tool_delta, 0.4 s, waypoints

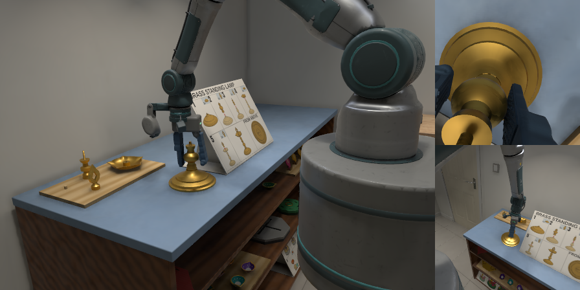R -117 369 1019, 0 100 0, -98 0 19, 57. Base. Camera 439, -1 30 95, 100 3 0

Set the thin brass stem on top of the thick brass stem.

R514520425498498445500 B500500500
